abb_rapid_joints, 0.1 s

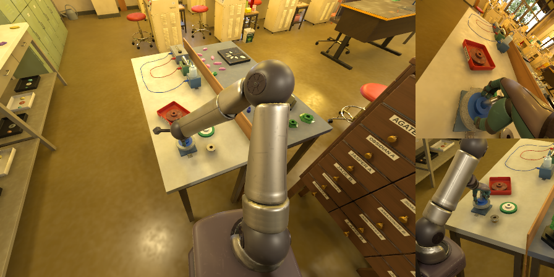R joints 5 43 41 109 -96 42 108, 540 187 69, 0 0 -100, 99 -13 0, 49, tips 15 14 124, 24 78 125, 6 78 125, -10 41 60, -22 40 55. Torso joints 615. Camera 17 144 734, 61 -8 -79, -13 -99 0
MoveAbsJ [5.4,42.7,41.2,108.6,-95.7,41.6,108.0], vmax, fine, tool0;
g_MoveTo 48.7;
Set_thumb [15.4,14.3,124.3];
Set_index [24.3,77.9,125.4];
Set_middle [6.3,78.0,125.1];
Set_ring [-9.8,41.3,59.7];
Set_little [-21.8,40.0,54.5];
Set_torso [614.9];

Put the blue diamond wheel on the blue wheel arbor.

MoveAbsJ [5.7,42.1,41.6,108.5,-94.6,41.6,107.0], vmax, fine, tool0;
g_MoveTo 54.2;
Set_thumb [15.4,10.6,124.3];
Set_index [23.3,79.6,125.4];
Set_middle [6.3,81.0,125.1];
Set_ring [-9.8,40.5,62.4];
Set_little [-21.8,40.0,57.5];
